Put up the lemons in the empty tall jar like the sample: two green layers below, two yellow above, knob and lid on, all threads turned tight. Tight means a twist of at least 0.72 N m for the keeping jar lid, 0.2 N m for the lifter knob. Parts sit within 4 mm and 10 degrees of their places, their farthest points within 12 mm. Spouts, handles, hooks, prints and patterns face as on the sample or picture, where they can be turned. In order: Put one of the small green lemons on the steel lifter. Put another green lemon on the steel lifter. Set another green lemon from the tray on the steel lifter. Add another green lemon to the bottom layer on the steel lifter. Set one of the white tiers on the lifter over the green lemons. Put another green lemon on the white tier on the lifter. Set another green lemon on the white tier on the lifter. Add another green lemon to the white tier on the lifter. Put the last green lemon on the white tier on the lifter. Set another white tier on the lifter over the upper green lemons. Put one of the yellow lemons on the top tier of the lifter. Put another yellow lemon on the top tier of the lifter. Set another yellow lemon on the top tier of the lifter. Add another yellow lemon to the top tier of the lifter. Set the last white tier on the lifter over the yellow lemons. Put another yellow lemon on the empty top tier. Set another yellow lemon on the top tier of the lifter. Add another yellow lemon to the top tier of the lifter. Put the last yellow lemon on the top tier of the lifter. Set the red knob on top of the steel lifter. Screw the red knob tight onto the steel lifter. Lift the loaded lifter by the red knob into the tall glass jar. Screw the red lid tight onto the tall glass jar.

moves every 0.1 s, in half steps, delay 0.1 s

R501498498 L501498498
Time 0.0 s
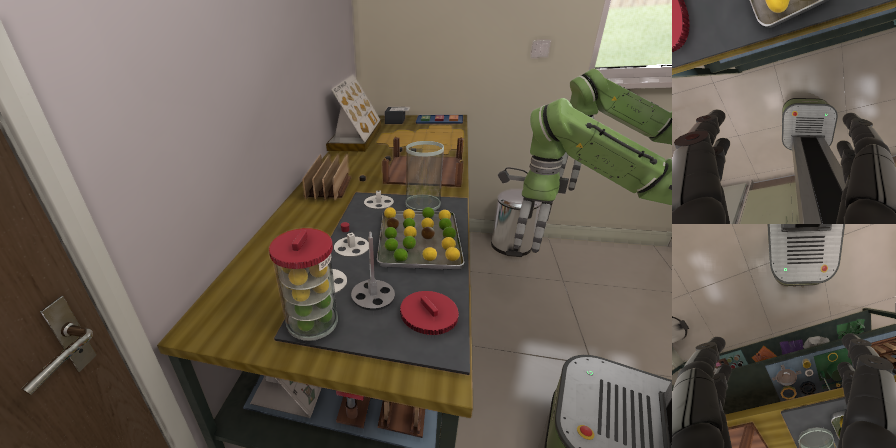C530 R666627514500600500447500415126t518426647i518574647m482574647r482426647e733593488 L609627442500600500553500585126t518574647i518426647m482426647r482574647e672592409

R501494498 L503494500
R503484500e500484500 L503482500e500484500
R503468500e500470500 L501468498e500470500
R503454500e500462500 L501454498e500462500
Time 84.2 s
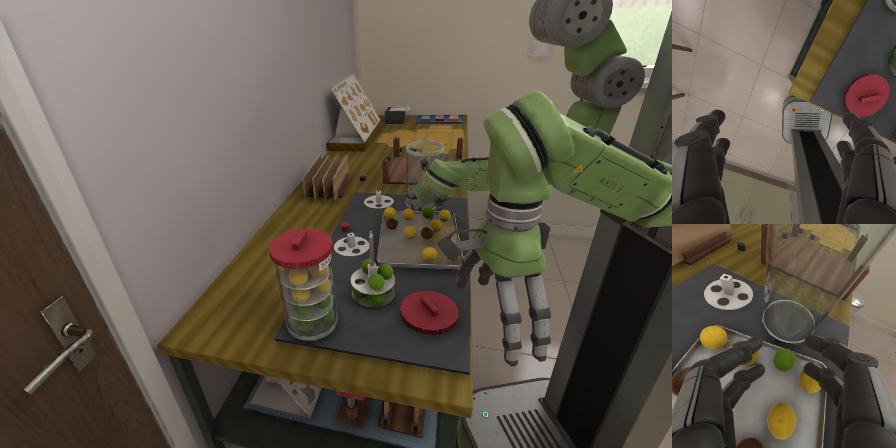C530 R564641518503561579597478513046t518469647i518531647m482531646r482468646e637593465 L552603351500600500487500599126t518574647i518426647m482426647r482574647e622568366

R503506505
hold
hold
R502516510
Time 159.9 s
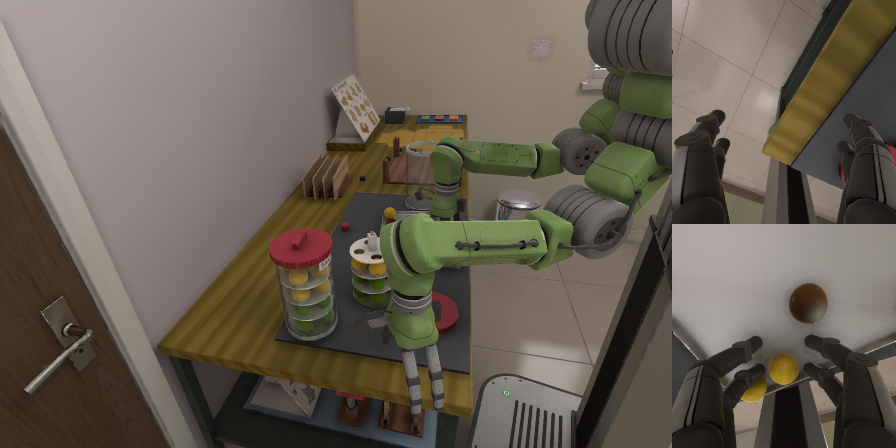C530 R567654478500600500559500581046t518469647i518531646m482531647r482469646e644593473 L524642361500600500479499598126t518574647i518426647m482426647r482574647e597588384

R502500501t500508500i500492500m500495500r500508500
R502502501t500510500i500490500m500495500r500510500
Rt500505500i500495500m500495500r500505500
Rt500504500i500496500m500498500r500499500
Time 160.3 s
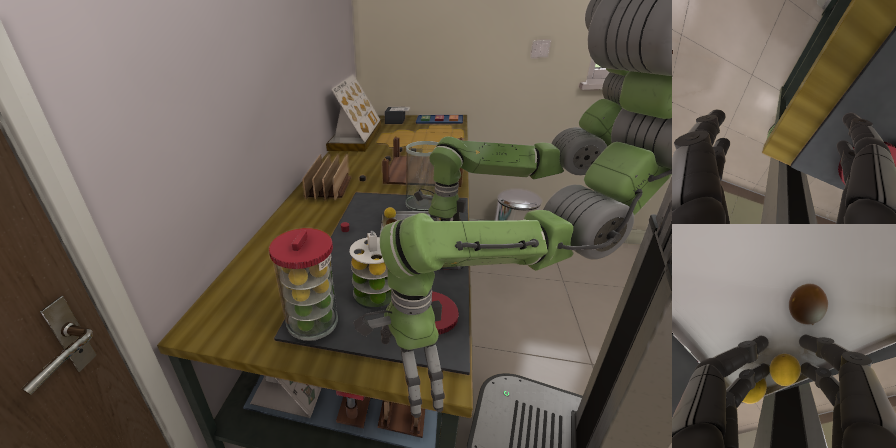C530 R567654478500600500559501581031t518477647i518524647m482527647r482476647e644593473 L524642361500600500479500598126t518574647i518426647m482426647r482574647e597588383

Rt500502499i500497499m500494499r500505499
Rt500505498i500492497m500489497r500510497
Rt500505498i500492497r500511497
Rt500503499
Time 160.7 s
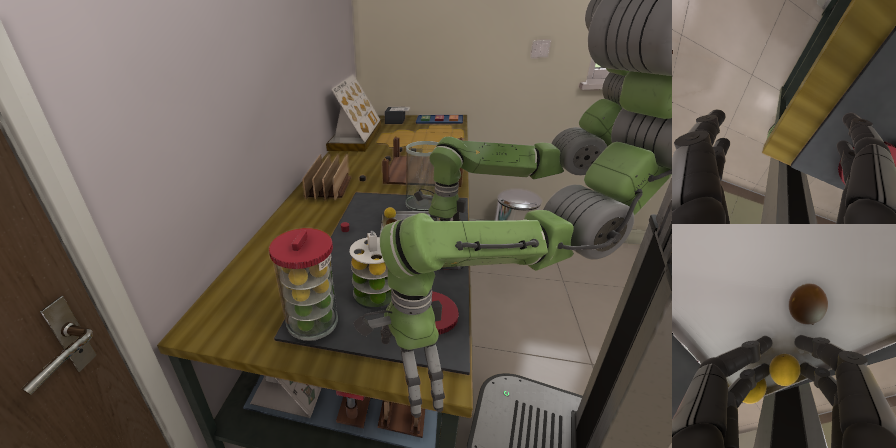C530 R567654478500600500559501581022t518481645i518518645m482525647r482476646e644593473 L524642361500600500479500598126t518574647i518426647m482426647r482574647e597588383

hold
R503498500i500499500
R503494500
R503488500
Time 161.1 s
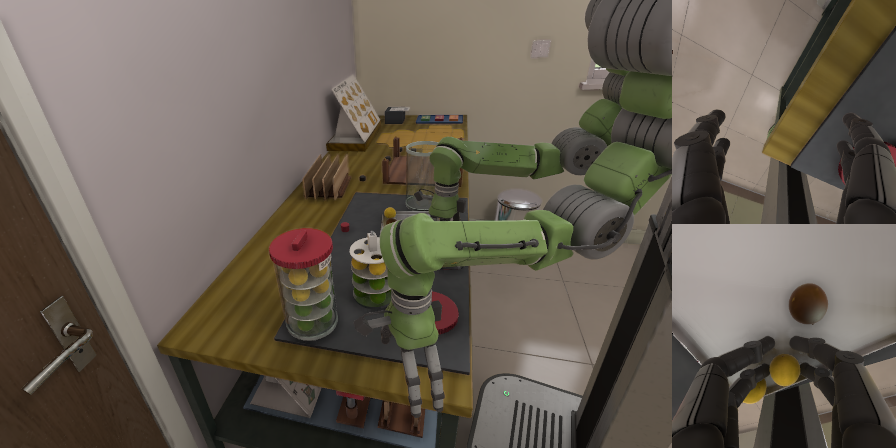C530 R567654478500600500559500581015t518483645i518514644m482525647r482476646e644593473 L524642361500600500479500598126t518574647i518426647m482426647r482574647e597588383

R503474500
R503458500
R499446502
R490444502498504499500
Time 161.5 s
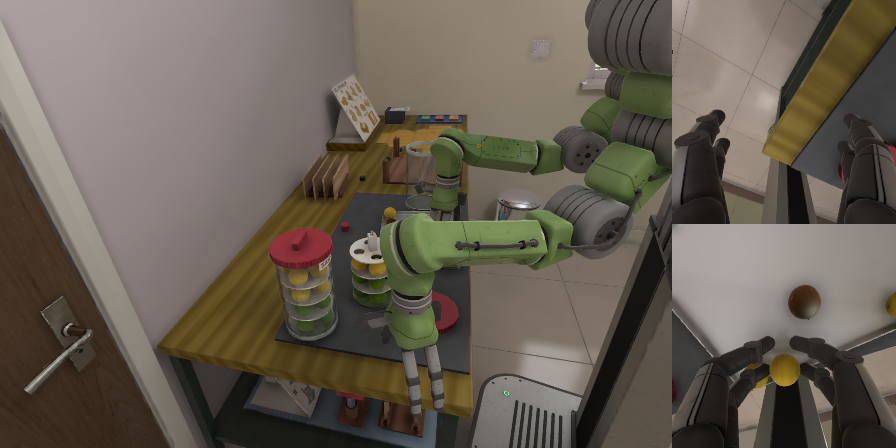C530 R567647478499600500559501581015t518483645i518514644m482525647r482476646e644592473 L524642361500600500479500598126t518574647i518426647m482426647r482574647e597588383

R463448503498512499500
R432452503497520497500
R412452497494528498500
R400452489496532499500
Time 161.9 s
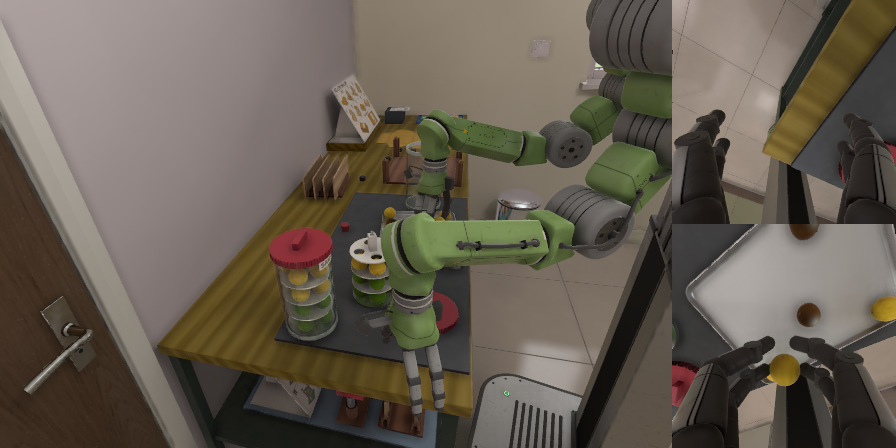C530 R556636479501600498568501574015t518483645i518514644m482525647r482476646e634588474 L524642361500600500479499598126t518574647i518426647m482426647r482574647e597588384

R403452479496532499500
R415452471496530499500
R435460469496524499500
R449466471497520500500
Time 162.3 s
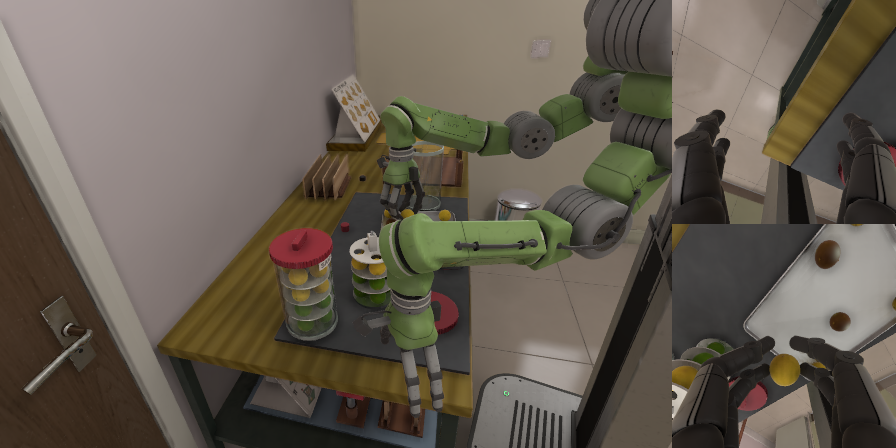C530 R536626474502600494583502556015t518483645i518514644m482525647r482476646e612580475 L524642361500600500479500598126t518574647i518426647m482426647r482574647e597588384

R456466471497520500500
R457466470497518500500
R459468465497518500500
R460468461497518497500
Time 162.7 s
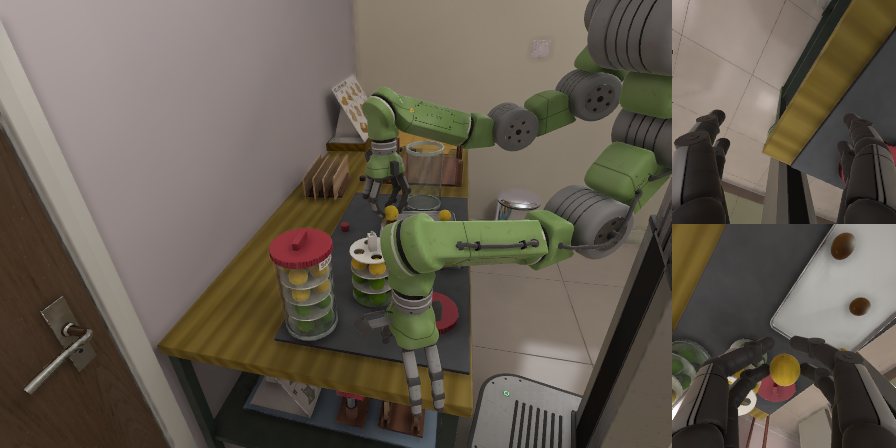C530 R525619467502600492590502543015t518483645i518514644m482525647r482476646e601574473 L524642361500600500479499598126t518574647i518426647m482426647r482574647e598588384

R462468458497518497500
R466468456497518500500
R467468449497518500500
R468470445497520497500
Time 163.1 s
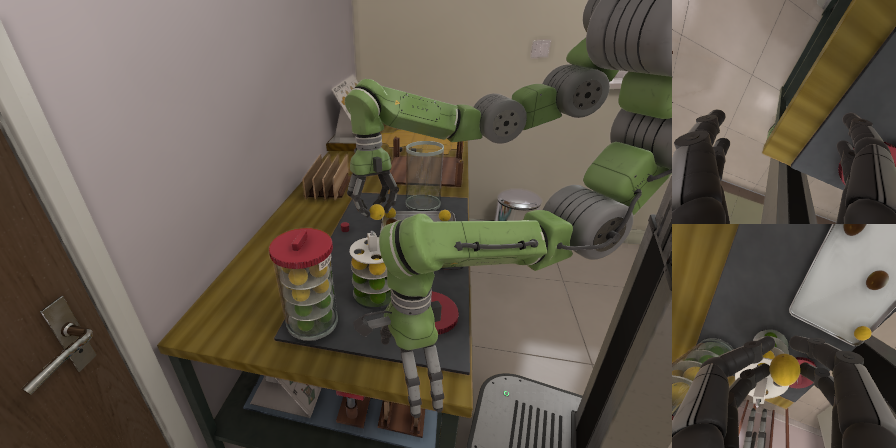C530 R516613457502599490595501530015t518483645i518514644m482525647r482476646e591567469 L524642361500600500479500598126t518574647i518426647m482426647r482574647e597588384

R476486454497516497500
R489502473497510500500
R497506487499506502500
hold
